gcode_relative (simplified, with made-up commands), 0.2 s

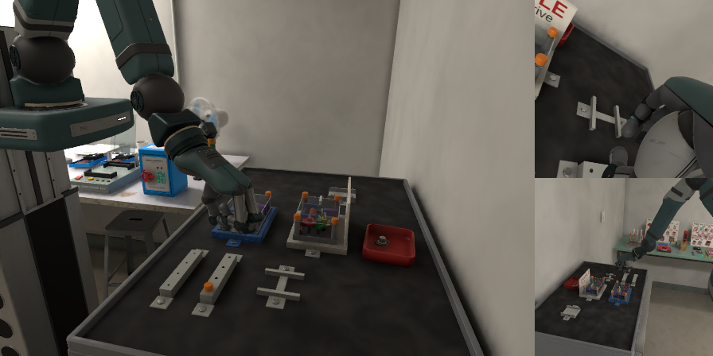R 559 -219 62, 11 -3 -99, 89 -45 12, 7, tips 17 31 107, 18 63 108, 6 43 74. Base. Camera 711 -655 315, -21 92 -33, 97 23 1

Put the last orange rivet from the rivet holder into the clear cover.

G91 G1 X-4.4 Y-41.9 Z-5.8 A-0.5 B0.1 C-3.7 S6.7
